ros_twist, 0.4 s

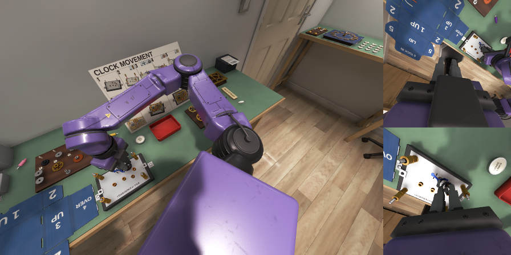R 389 -79 65, 0 -1 -100, 32 -95 1, 14. L 406 156 316, 0 1 -100, 0 -100 -1, 18. Base. Head -59 54. Camera 88 -63 529, 30 -50 -81, -86 -52 0

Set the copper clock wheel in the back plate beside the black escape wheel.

right_twist: {linear: {x: 0.000, y: 0.000, z: 0.020}, angular: {x: 0.00, y: 0.00, z: 0.00}}
right_gripper: {position: 0.014}
left_twist: {linear: {x: 0.000, y: 0.000, z: 0.000}, angular: {x: 0.00, y: 0.00, z: 0.00}}
left_gripper: {position: 0.018}
cmd_vel: {linear: {x: 0.000, y: 0.000}, angular: {z: 0.000}}
head: {pan: 0.00, tilt: 0.00}
